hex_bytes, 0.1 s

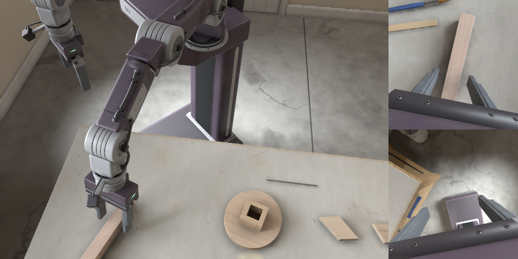R -350 756 788, 0 100 0, -60 0 80, 110. L -193 831 364, -9 98 -18, -89 0 46, 64. Camera 861, 0 79 61, 100 0 0

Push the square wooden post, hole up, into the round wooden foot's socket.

7FC8047FE8008008000007F880B8248008008006A2
